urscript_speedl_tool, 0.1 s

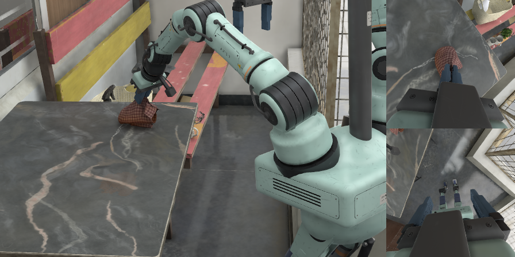R 155 463 1821, 0 100 0, 80 0 60, 94. L -192 703 1926, -34 80 49, 78 -5 63, 7. Camera 1565, -1 39 92, 100 3 0

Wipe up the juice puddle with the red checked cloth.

speedl(in_tool([0.000, 0.000, 0.000, 0.00, 0.00, 0.00]), a=5) # right
rq_move(0) # right
speedl(in_tool([0.038, 0.114, 0.191, -0.11, 0.40, 0.34]), a=5) # left
rq_move(241) # left
